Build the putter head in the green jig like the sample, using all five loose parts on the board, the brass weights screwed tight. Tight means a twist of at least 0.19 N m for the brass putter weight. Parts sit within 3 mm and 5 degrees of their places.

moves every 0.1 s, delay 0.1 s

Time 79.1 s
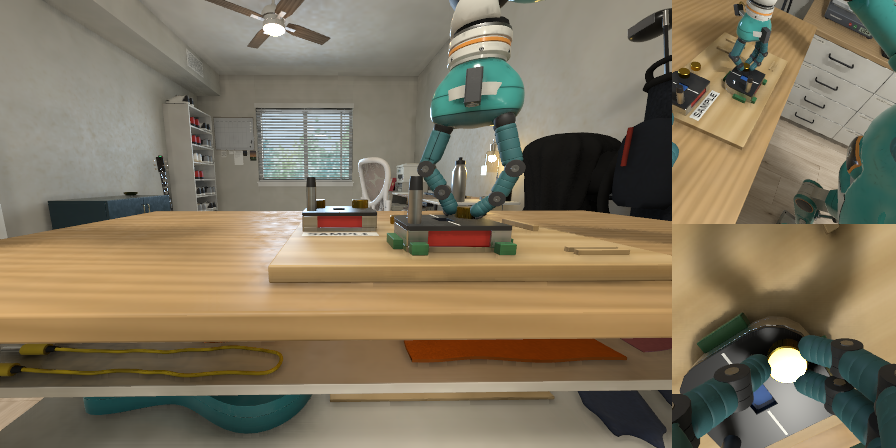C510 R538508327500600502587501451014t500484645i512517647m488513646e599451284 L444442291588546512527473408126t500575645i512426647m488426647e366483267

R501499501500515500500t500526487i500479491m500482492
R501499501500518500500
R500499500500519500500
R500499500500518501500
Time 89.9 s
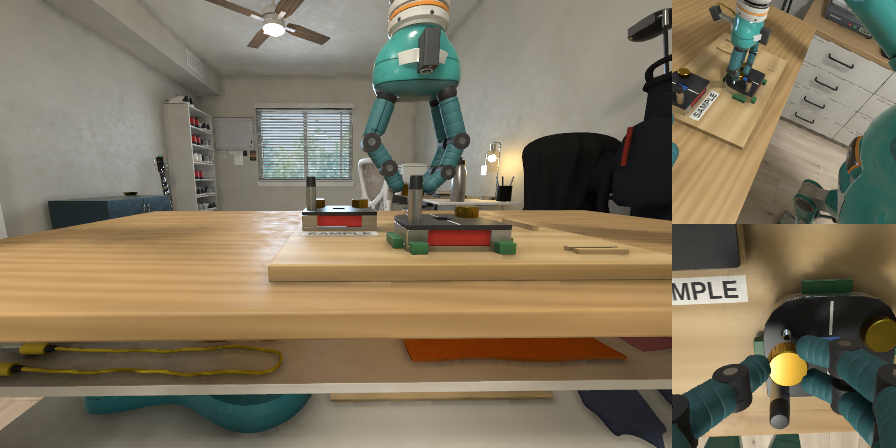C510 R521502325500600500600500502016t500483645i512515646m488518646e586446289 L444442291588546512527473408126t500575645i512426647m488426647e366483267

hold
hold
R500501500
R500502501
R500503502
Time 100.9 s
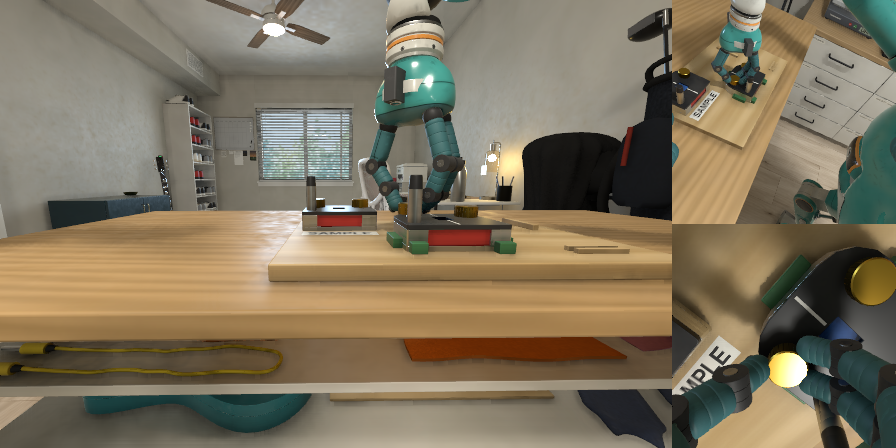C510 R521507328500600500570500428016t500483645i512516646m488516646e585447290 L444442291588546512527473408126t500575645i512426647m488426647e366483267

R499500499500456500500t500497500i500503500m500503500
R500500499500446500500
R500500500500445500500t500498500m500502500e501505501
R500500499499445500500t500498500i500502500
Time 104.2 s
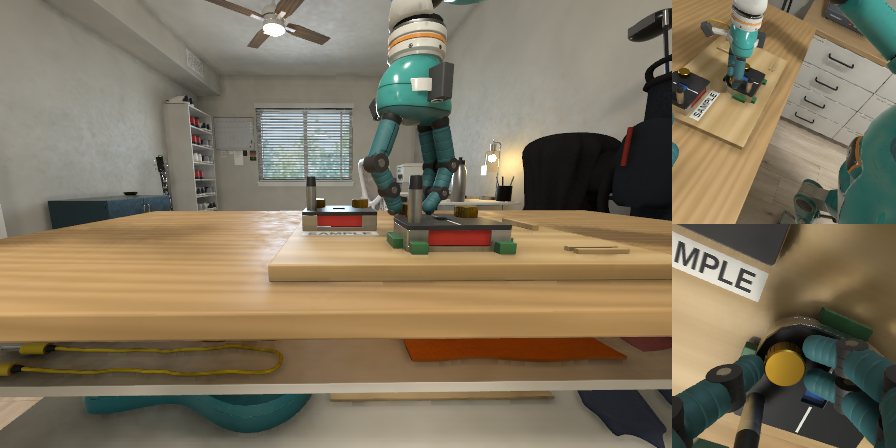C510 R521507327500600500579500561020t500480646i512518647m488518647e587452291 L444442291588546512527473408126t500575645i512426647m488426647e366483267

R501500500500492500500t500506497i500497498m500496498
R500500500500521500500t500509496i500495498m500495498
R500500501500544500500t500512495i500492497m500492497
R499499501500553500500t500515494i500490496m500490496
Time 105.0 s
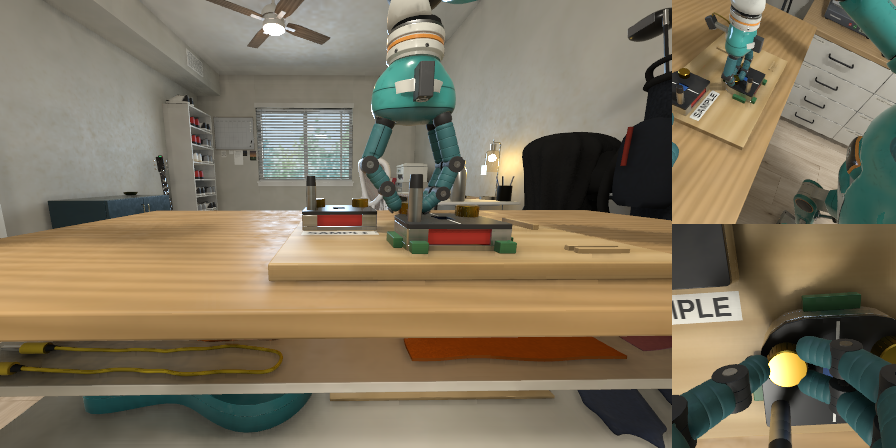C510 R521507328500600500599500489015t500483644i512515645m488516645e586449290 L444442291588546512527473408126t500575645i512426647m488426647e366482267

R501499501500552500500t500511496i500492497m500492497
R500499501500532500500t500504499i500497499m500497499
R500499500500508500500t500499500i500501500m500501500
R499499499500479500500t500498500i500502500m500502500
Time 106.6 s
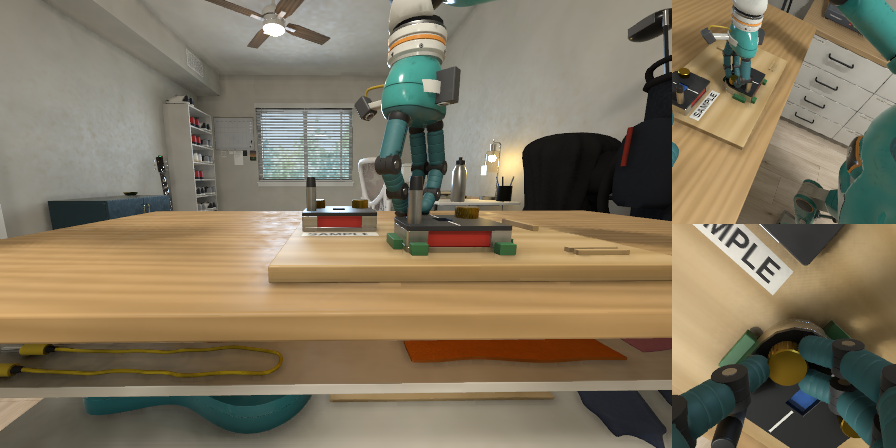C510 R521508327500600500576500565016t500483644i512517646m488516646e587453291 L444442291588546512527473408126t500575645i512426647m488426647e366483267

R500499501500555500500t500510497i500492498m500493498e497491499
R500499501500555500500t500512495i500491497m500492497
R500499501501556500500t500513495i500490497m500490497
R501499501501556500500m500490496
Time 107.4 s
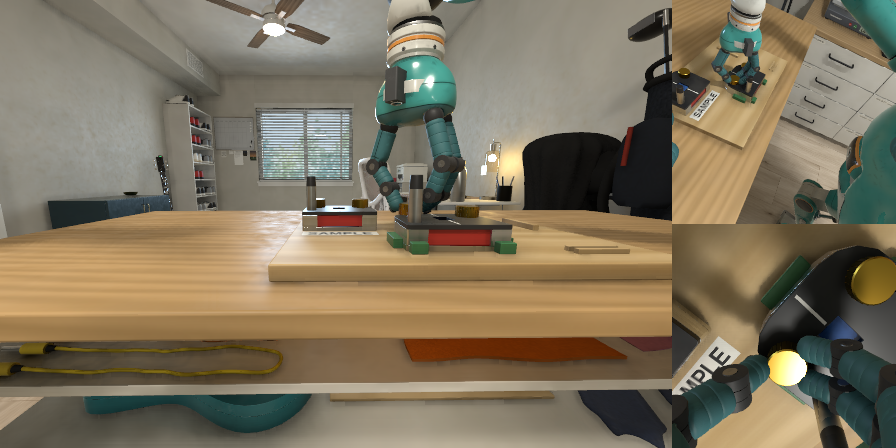C510 R521508328500600500569500428016t500483645i512516646m488516646e586448290 L444442291588546512527473408126t500575645i512426647m488426647e366483267

R500500499500456500500t500497500i500503500m500503500
R500500499500446500500m500503500
R500501499499445500500
R500500500499444500500t500498500i500502500m500502500
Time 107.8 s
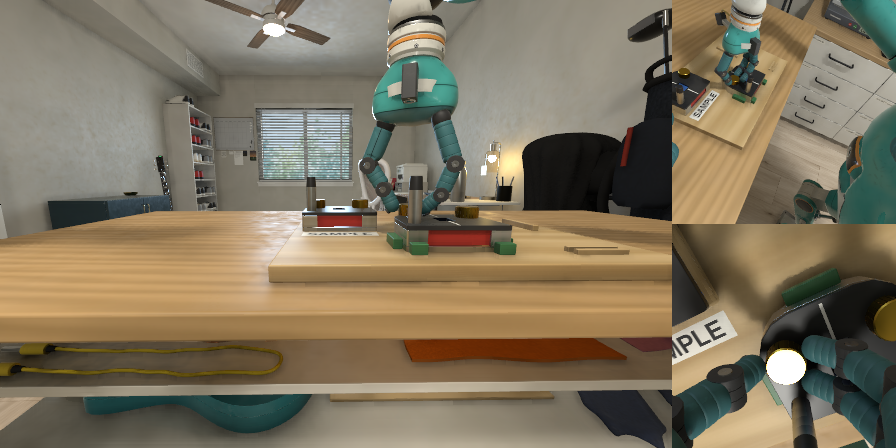C510 R521507328500600501596500473022t500480645i512519646m488519646e586449290 L444442291588546512527473408126t500575645i512426647m488426647e366483267

R500500500500444500500t500503501i500497501m500497501
R500500499500445500500t500504500e502504500
R500500499500449500500t500504500i500496500m500496500
R500500500500467500500t500504499i500497499m500497499
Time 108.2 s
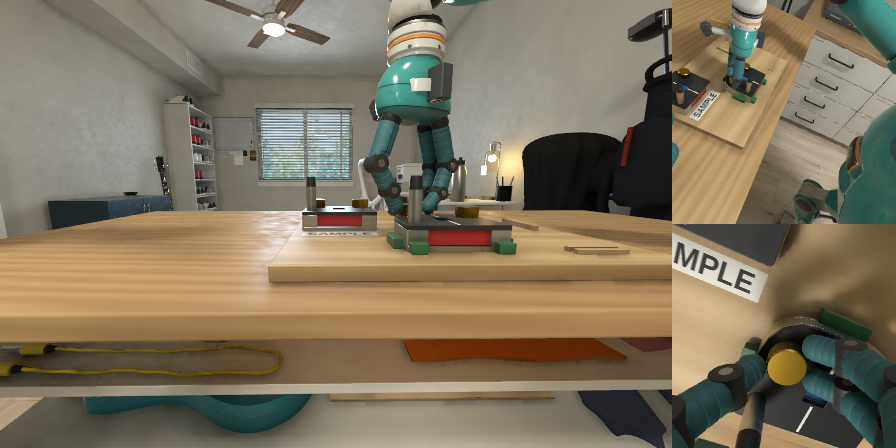C510 R521507327500600500579500561019t500482646i512518647m488518647e587452291 L444442291588546512527473408126t500575645i512426647m488426647e366483267

R500500500500491500500t500509496i500493497m500494497
R500500500500521500500t500513495i500491496m500491497
R500500500500544500500t500511496i500492497m500493498
R500500501500554500500m500492497e498492499
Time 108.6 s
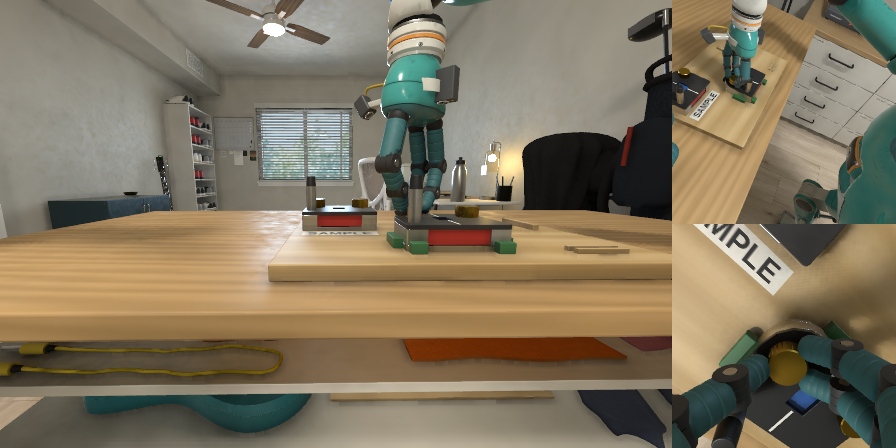C510 R521507327500600500576500565016t500483645i512516646m488516646e587453291 L444442291588546512527473408126t500575645i512426647m488426647e366483267

R500500501500556500500
R500499501501556500500m500492498
R500499500501555500500
R501499500500556500500e499492498
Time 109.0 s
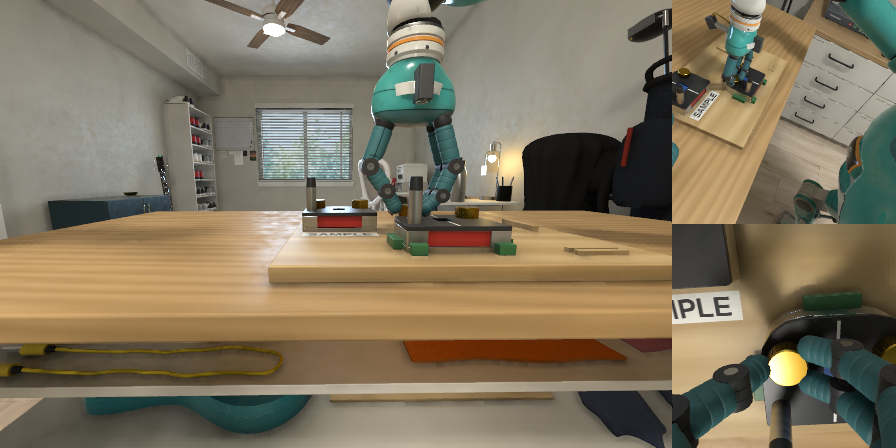C510 R521508328500600500599500489016t500484645i512516646m488516646e586450291 L444442291588546512527473408126t500575645i512426647m488426647e366483267

R501500500500552500500t500507497i500495498m500495498
R501500500500533500500t500503499i500498499m500498499
R500500500500508500500t500499500i500501500m500501500
R500500500500479500500t500498500i500503500m500502500
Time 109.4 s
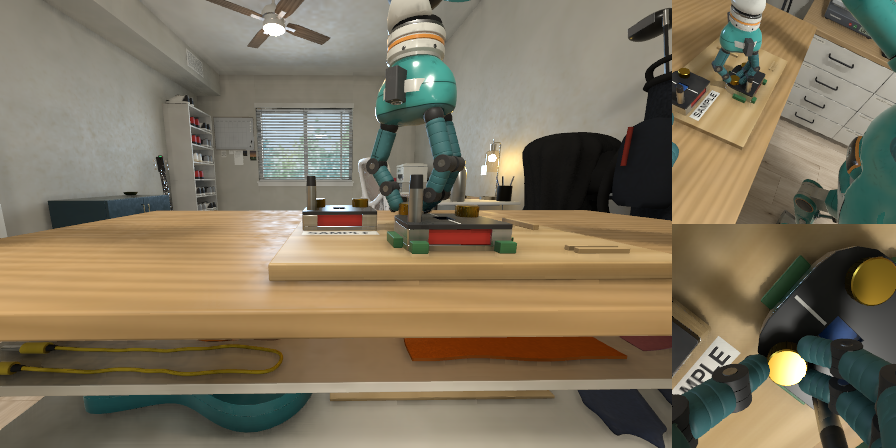C510 R521507328500600500569500428017t500483645i512516646m488516646e586447290 L444442291588546512527473408126t500575645i512426647m488426647e366482267

R500500499500456500500t500497500i500504500m500504500
R500500499500446500500t500497500e502506501
R499500500500444500500m500503500
R499500499500445500500t500498500
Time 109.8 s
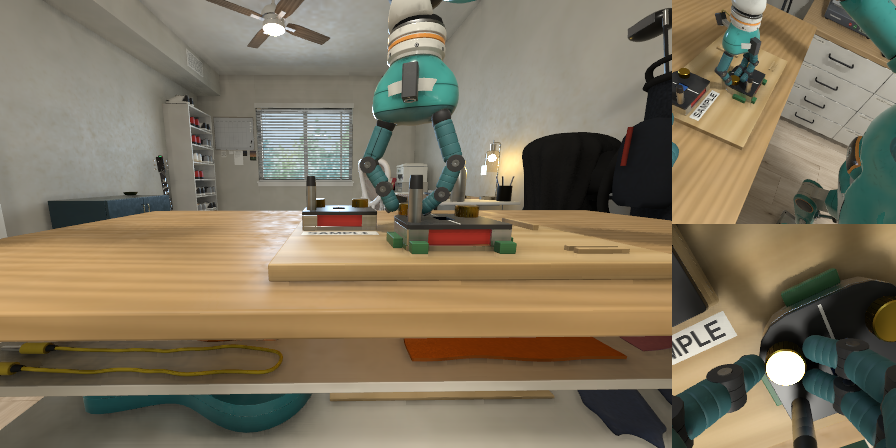C510 R521507328500600500596500473023t500479645i512520646m488520646e586449290 L444442291588546512527473408126t500575645i512426647m488426647e366483267

R500500499500445500500t500504500i500497500m500496500
R501500500500444500500t500505500e500503501
R501500499499448499500i500496500
R500500499500467499500t500501499i500501500m500499500
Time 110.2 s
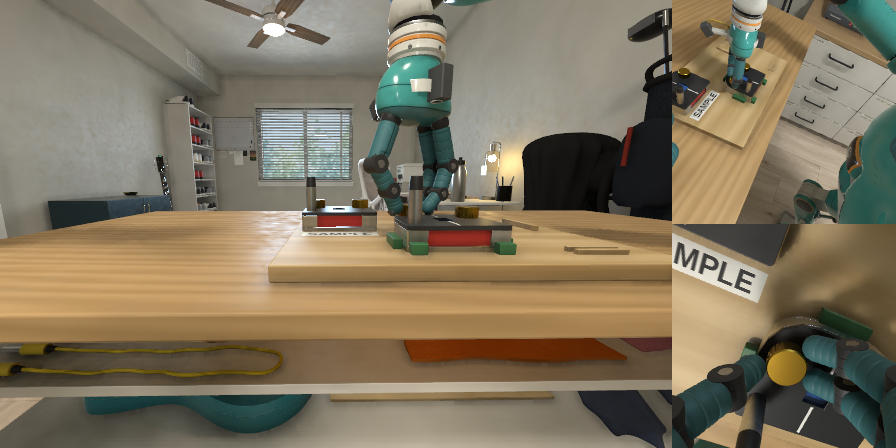C510 R521508327500600500585500553021t500481646i512519646m488518646e587452291 L444442291588546512527473408126t500575645i512426647m488426647e366483267

R500501500500492500500t500507497i500496499m500496498
R500500501500521501500t500513495i500491497m500491497
R500500501500544500500t500515494i500489496m500489496
R500499501500554500500m500489496
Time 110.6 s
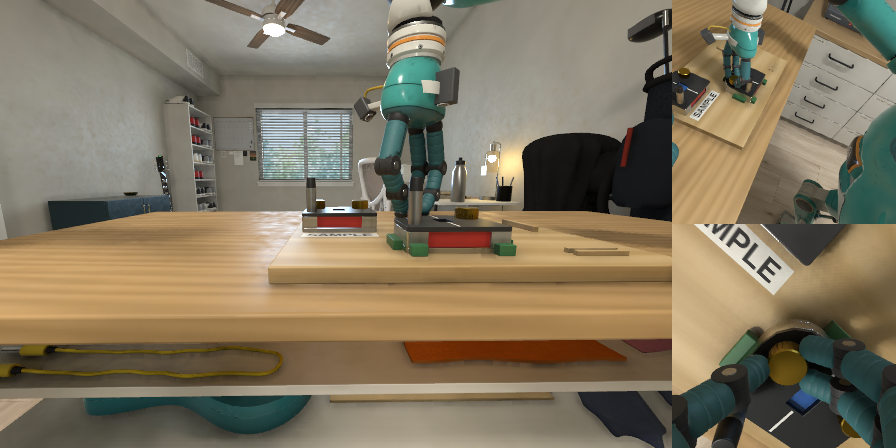C510 R521508327500600500576500565016t500483645i512517646m488517646e587453291 L444442291588546512527473408126t500575645i512426647m488426647e366483267

R500499501500556500500t500514494i500490497m500489496e500493498
R500499501501556500500
R500499501501555500500t500513495i500491497
R501499500500555500500e498490498
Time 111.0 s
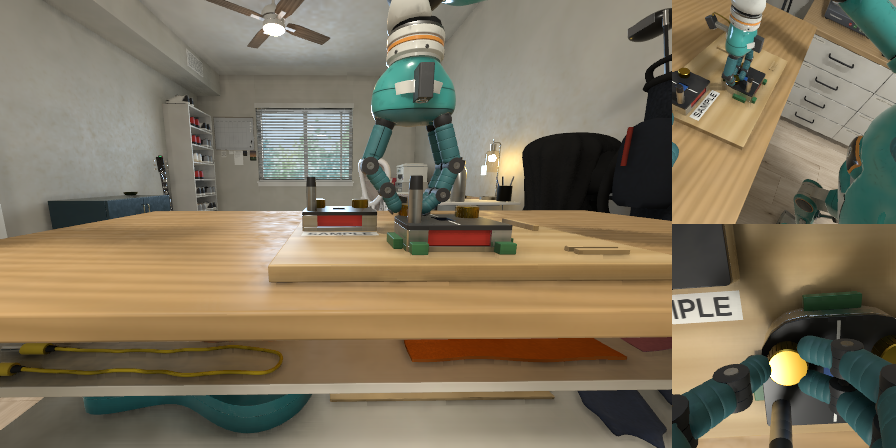C510 R521508328500600501598500479015t500484645i512516646m488516646e586450290 L444442291588546512527473408126t500575645i512426647m488426647e366483267

R501500500500552500500t500509497i500494498m500493498
R501499500500533500500t500503499i500498500m500498500
R500499500500512500500t500499500i500501500m500501500
R500500500t500498500i500502500m500502500
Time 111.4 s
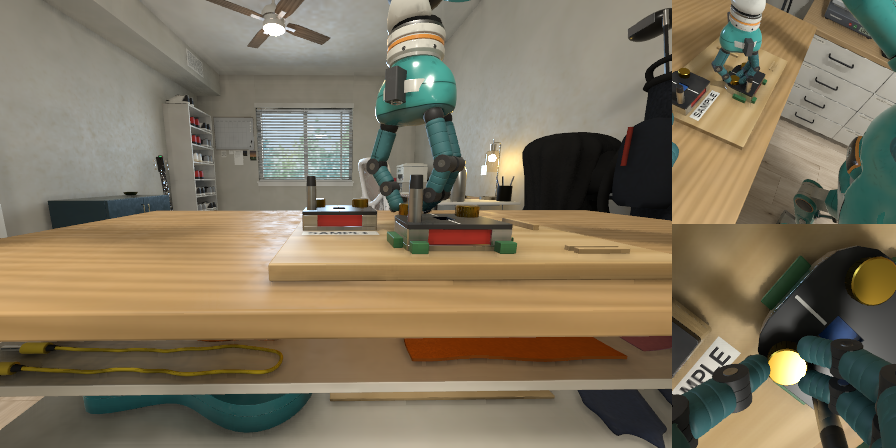C510 R521507328500600500569500428016t500483645i512516646m488516646e586447290 L444442291588546512527473408126t500575645i512426647m488426647e366482267

Rt500497500i500504500m500503500
Rm500503500
Ri500502500
R500500500500496500500t500498500i500501500m500502500
R500501499500477500500i500501500
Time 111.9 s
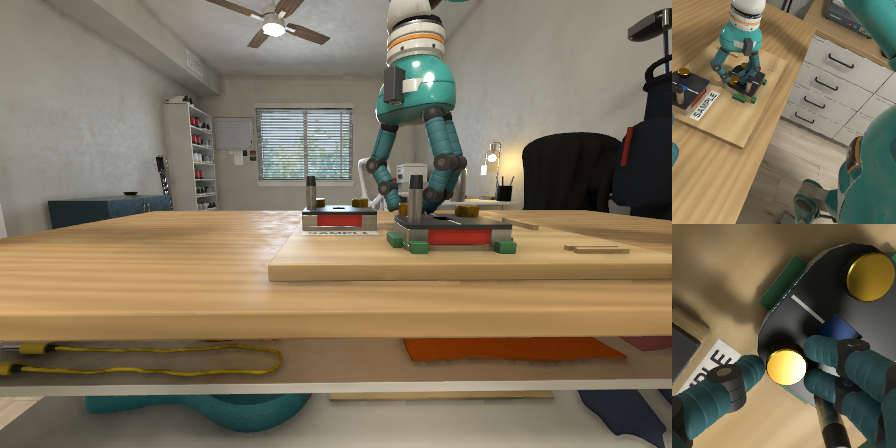C510 R521507328500600500568500427024t500479645i512520646m488520646e586447290 L444442291588546512527473408126t500575645i512426647m488426647e366483267

R499501499500456500500t500498500m500501500
R500501500499447500500i500501500m500501500
R500500500499445500500
R500500499500445500500e500503501
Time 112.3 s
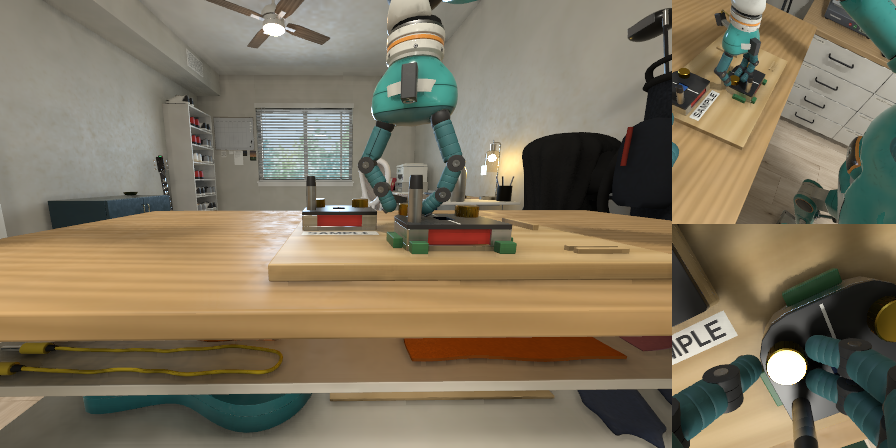C510 R521507328500600500596500473027t500477645i512521646m488521646e586450291 L444442291588546512527473408126t500575645i512426647m488426647e366483267

R500500499500444500500t500504500i500496500m500496500
R501500499500445500500
R500501500500448500500t500505500i500496500m500495500
R500500500500467500500t500502500i500499500m500499500
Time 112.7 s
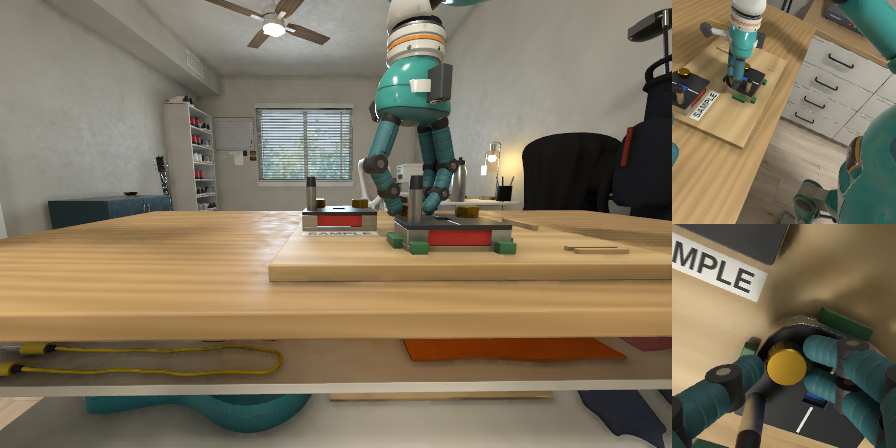C510 R521508327500600500585500553022t500480645i512519646m488519646e586452291 L444442291588546512527473408126t500575645i512426647m488426647e366483267

R500500500500492500500t500507497i500495498m500495498
R500500500500521500500t500513494i500490496m500490496
R500500500500544500500t500516494i500488496m500488496
R500499501500554500500t500515494m500488496e499491498
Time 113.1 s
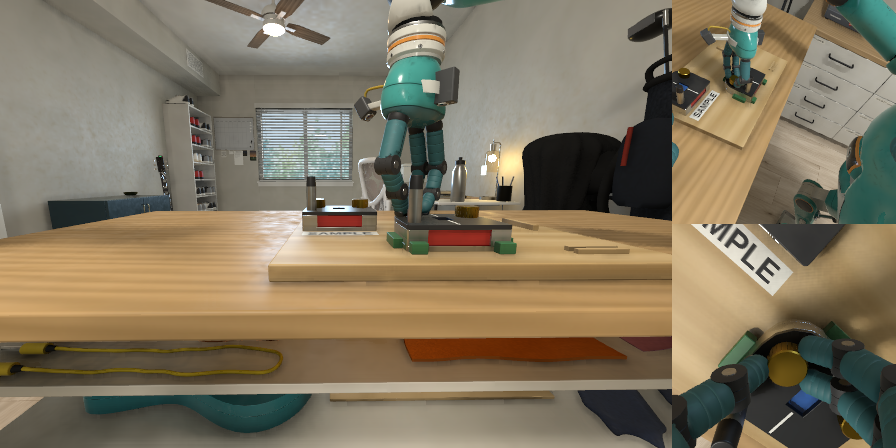C510 R521508327500600500582500558016t500483644i512516645m488516646e586453291 L444442291588546512527473408126t500575645i512426647m488426647e366483267

R500499501500555500500t500515494i500488496
R500499501501556500500i500489496
R500499501501555500500t500514494m500489496
R501499500500555500500
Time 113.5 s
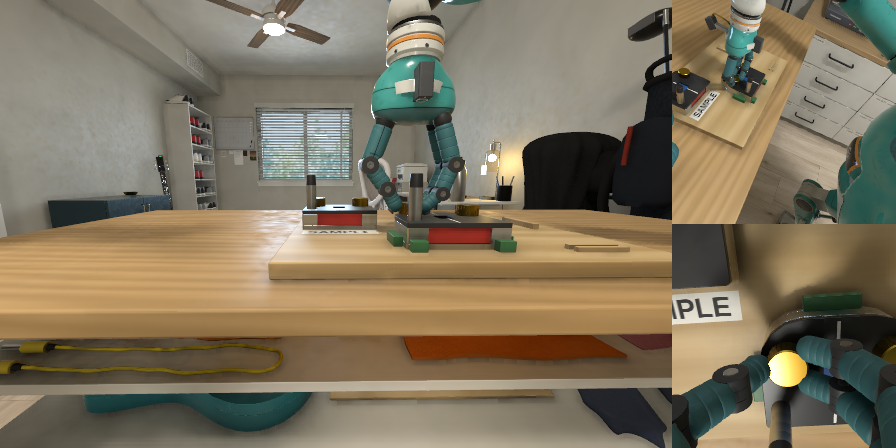C509 R521505327500600500599500489015t500484644i512516646m488516646e586447290 L444439290588546513527473408126t500575645i512426647m488426647e365480266

R501499500500552500500t500510497i500493498m500492498e499491498
R500499500500533500500t500503499i500498499m500498499
R500499500500508500500t500499500i500501500m500501500
R500500499500479500500t500498500i500502500m500502500
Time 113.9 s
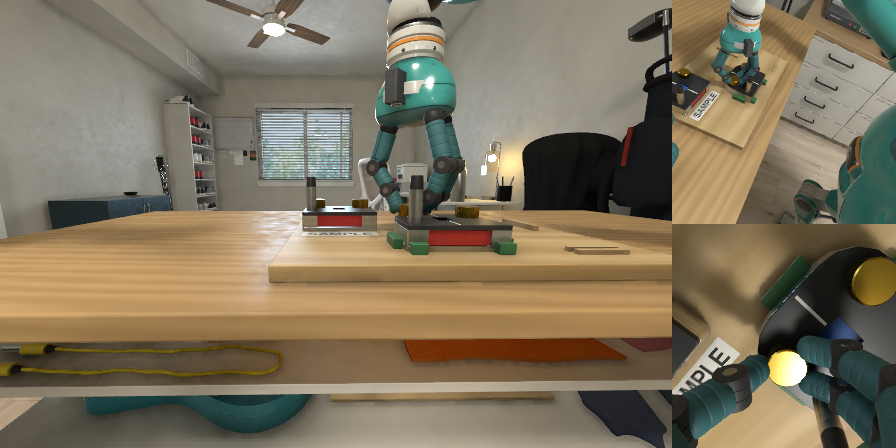C510 R521508328500600500569500428016t500483645i512516646m488516646e586447290 L444442291588546512527473408126t500575645i512426647m488426647e366483267

R500500499500456500500t500497500i500503500m500503500
R500500499500446500500
R499500499500445500500t500499499
R500500499499444500500t500499500i500502500m500502500e500504501
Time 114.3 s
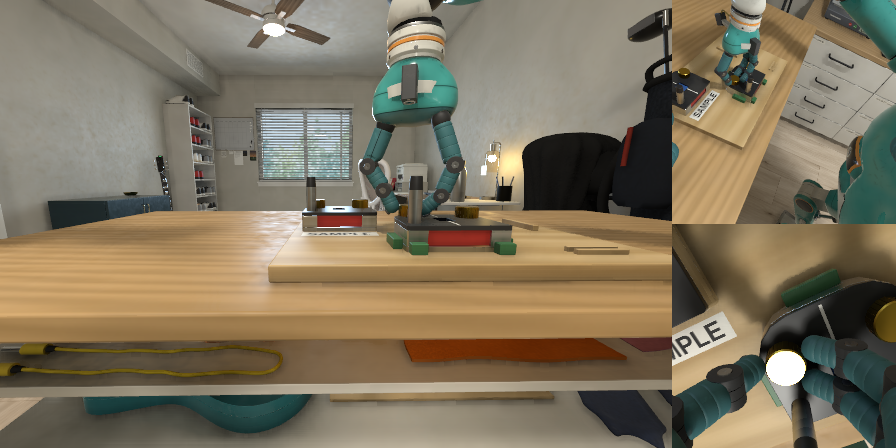C510 R521508328500600500596500473022t500480645i512519646m488519646e586450290 L444442291588546512527473408126t500575645i512426647m488426647e366483267

R500500500499444500500t500503501i500497501m500497501
R500500500500445500500t500503501
R501500500500449500500t500504500i500496500m500496500
R501500499500467500500t500505499i500497499m500496499
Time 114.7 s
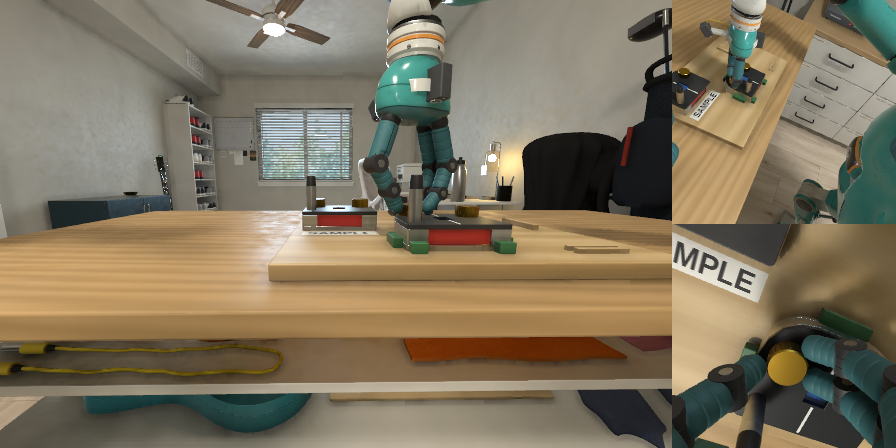C510 R521507327500600500585500553020t500481646i512518647m488518647e586452291 L444442291588546512527473408126t500575645i512426647m488426647e366482267

R500500500500492500500t500510496i500493497m500493497
R500500500500521500500t500512495i500491497m500492497
R500500501500544500500t500509496i500493497m500493497e498492499
R500500501500554500500t500509497i500493498m500493498
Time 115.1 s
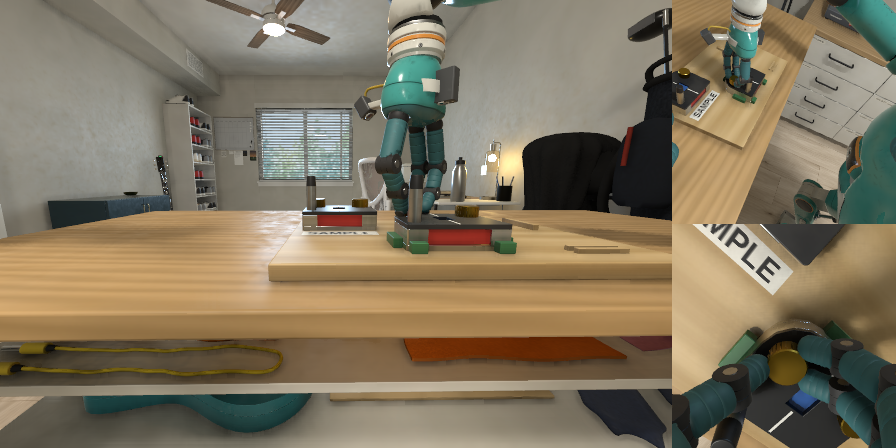C510 R521508327500600500576500565016t500483645i512516646m488516646e587453291 L444442291588546512527473408126t500575645i512426647m488426647e366483267

R500500501501556500500
R500500501501555500500
R500499500500556500500
R500499500500556500500e498490498
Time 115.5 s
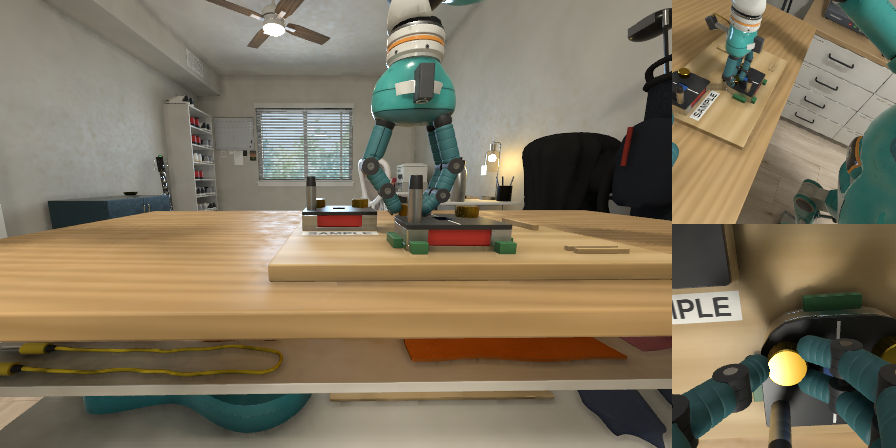C510 R521508328500600500599500489016t500483645i512516646m488516646e586450291 L444442291588546512527473408126t500575645i512426647m488426647e366483267

R500500500500552500500t500506498i500496499m500495499
R500500500500533500500t500502499i500499499m500498499
R500500500500508500500t500499500i500501500m500501500
R500500500500479500500t500498500i500502500m500502500
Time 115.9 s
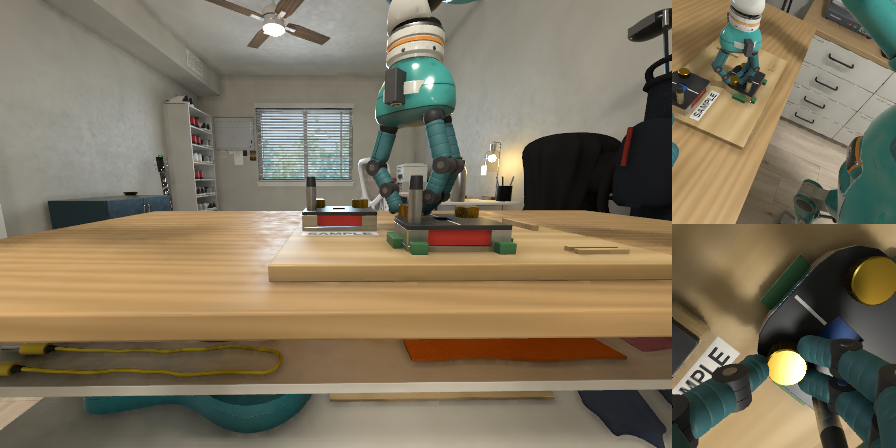C510 R521508328500600500569500428017t500482645i512516646m488516647e586447290 L444442291588546512527473408126t500575645i512426647m488426647e366483267

R500500499500456500500t500497500i500503500m500503500
R500500499500446500500t500497500i500504500m500504500
R500500499500444500500t500497500i500503500
R500500499499445500500e500504501
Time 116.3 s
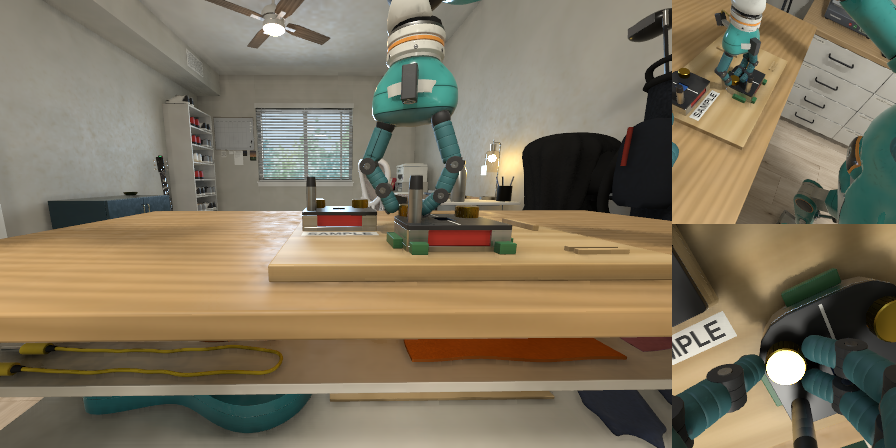C510 R521508327500600500599500483024t500479646i512520646m488520647e586451291 L444442291588546512527473408126t500575645i512426647m488426647e366483267

R500500500500445500500t500505500i500496500m500495500
R500500500500445500500t500505500
R501500499500448500500t500505500i500495500
R500500500500468500500t500503499i500498499m500498499
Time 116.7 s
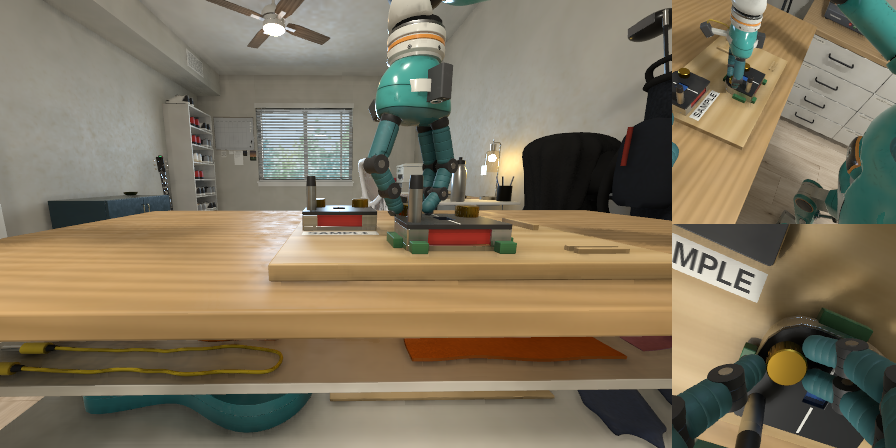C510 R521508327500600500579500561019t500481646i512518646m488517647e587453291 L444442291588546512527473408126t500575645i512426647m488426647e366483267

R500500500500492500500t500509496i500494497m500494497
R500500500500521500500t500511495i500493497m500493497
R500500501500544500500t500507497i500496498m500495498e498492499
R500499501500553500500t500508497i500495499m500494498
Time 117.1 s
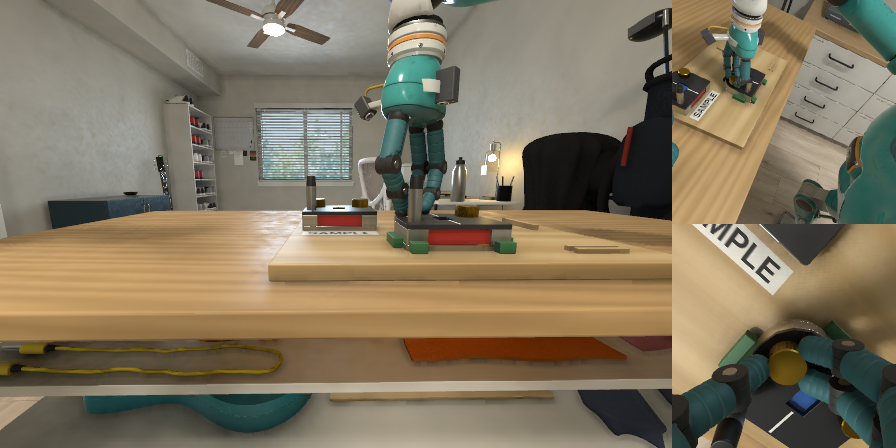C510 R521508327500600500582500558016t500483645i512517646m488516646e586452291 L444442291588546512527473408126t500575645i512426647m488426647e366482267

R500499501500555500500t500509497i500494499m500493498
R500500501500556500500
R500499501501556500500i500493498m500492498
R500499500501556500500t500511496
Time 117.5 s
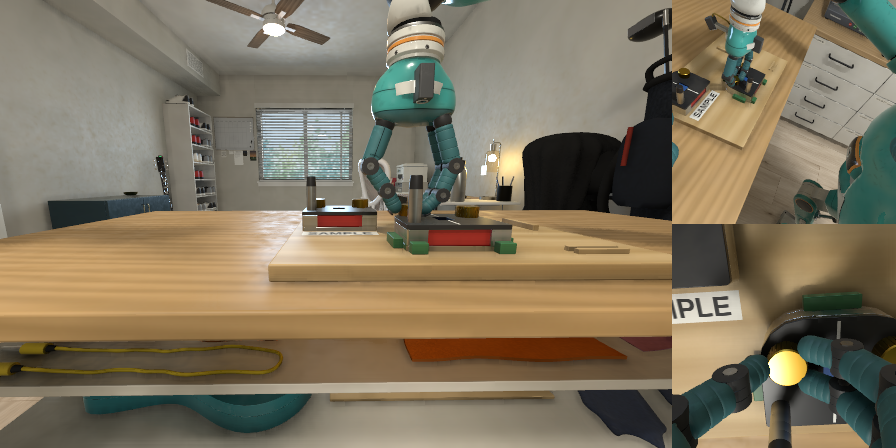C510 R521508328500600500599500489016t500483645i512516646m488516646e586450291 L444442291588546512527473408126t500575645i512426647m488426647e366483267

R501500500500552500500t500508497i500494498m500493498e498490498
R501500500500532500500t500503499i500498499m500498499
R500499500500508500500t500499500i500501500m500501500
R500500500500479500500t500498500i500503500m500503500
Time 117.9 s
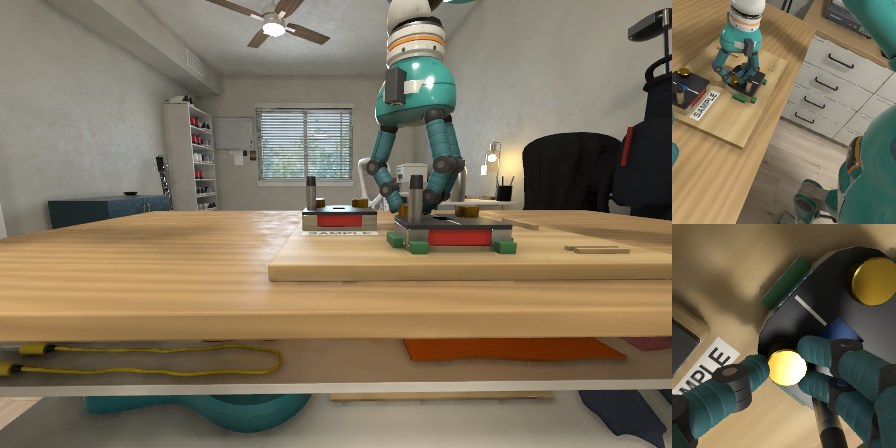C510 R521508328500600500569500428017t500482645i512516646m488516646e586447290 L444442291588546512527473408126t500575645i512426647m488426647e366483267

R500500499500456500500t500497500i500504500m500504500
R500500499500446500500
R500500499499445500500t500498500
R499501499499445500500m500502500
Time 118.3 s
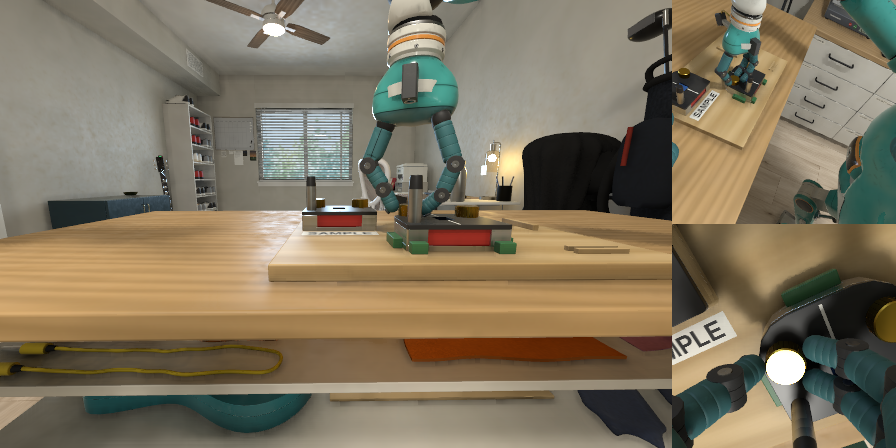C510 R521507328500600501596500473023t500479645i512520646m488520646e586449290 L444442291588546512527473408126t500575645i512426647m488426647e366483267

R500500500500445500500t500504500i500497500m500496500e500504501
R500500500500444500500t500505500i500496500
R500499499500448500500m500495500
R501500499500467500500t500501499i500501500m500499499
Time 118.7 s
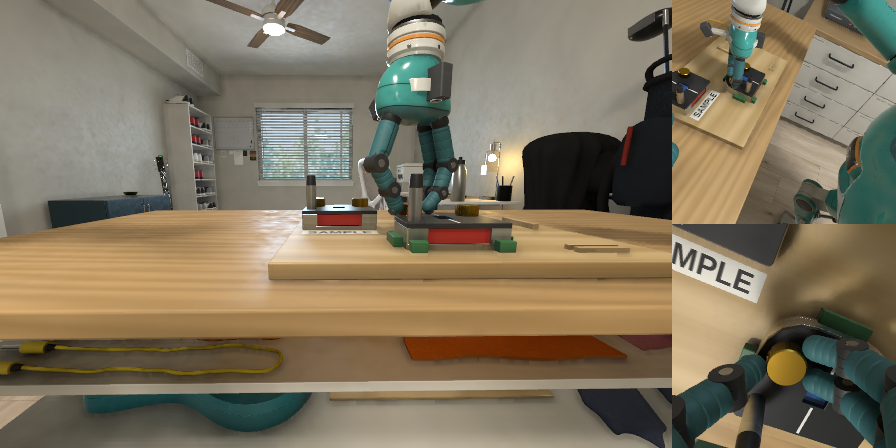C509 R521505326500600500579500561019t500482646i512518646m488518647e586450290 L444439290588546513527473408126t500575645i512426647m488426647e365480266

R500500500500492500500t500506497i500496498m500496498
R500500501500521500500t500511495i500492497m500493497
R500500501500544500500t500514495i500490497m500490497
R500500501500554500500t500515494i500490497m500489496e499490498
